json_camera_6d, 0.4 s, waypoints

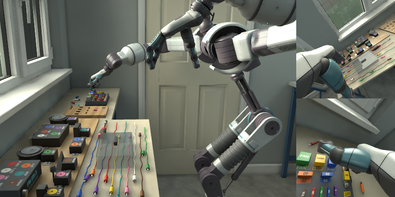R -344 -43 1937, -3 97 24, -92 -12 38, 0, tips 116 60 78, 26 82 137, 9 54 93. L 84 -115 922, 0 97 25, 100 0 -1, 119, tips 22 14 152, 30 -130 154, 6 -130 154. Base. Camera 487, 0 -97 -25
{"right": {"position": [-0.344, -0.043, 1.937], "rotation": [-0.398, 0.207, -0.894, -0.917, -0.123, 0.379], "gripper": 0.000, "thumb": [0.116, 0.060, 0.078], "index": [0.026, 0.082, 0.137], "middle": [0.009, 0.054, 0.093]}, "left": {"position": [0.084, -0.115, 0.922], "rotation": [0.007, -0.251, 0.968, 1.000, 0.004, -0.006], "gripper": 0.119, "thumb": [0.022, 0.014, 0.152], "index": [0.030, -0.130, 0.154], "middle": [0.006, -0.130, 0.154]}, "base": [0.000, 0.000, 0.000]}

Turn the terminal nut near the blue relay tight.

{"right": {"position": [-0.346, -0.036, 1.927], "rotation": [-0.960, 0.063, -0.273, -0.279, -0.264, 0.923], "gripper": 0.000, "thumb": [0.116, 0.060, 0.078], "index": [0.027, 0.076, 0.135], "middle": [0.009, 0.054, 0.093]}, "left": {"position": [0.084, -0.114, 0.922], "rotation": [0.007, -0.251, 0.968, 1.000, 0.004, -0.006], "gripper": 0.119, "thumb": [0.022, 0.014, 0.152], "index": [0.030, -0.130, 0.154], "middle": [0.006, -0.130, 0.154]}, "base": [0.000, 0.000, 0.000]}
